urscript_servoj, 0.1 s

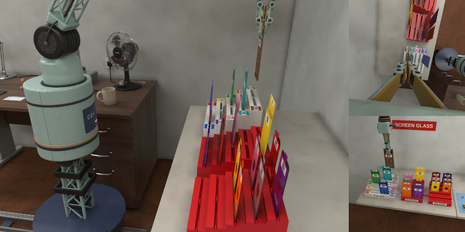R joints 4 31 80 -1 69 86, 855 -66 414, 0 -1 -100, -100 0 0, 1. Torso joints 163. Base. Camera 731 -1137 535, -16 90 -40, 99 17 0
servoj([0.0755, 0.5362, 1.3947, -0.0124, 1.2085, 1.4954])
rq_move(254)
set_torso([0.163])
set_base([0.000, 0.000, 0.0000])

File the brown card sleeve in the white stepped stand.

servoj([0.0582, 0.5613, 1.4589, 0.0017, 1.1152, 1.5077])
rq_move(255)
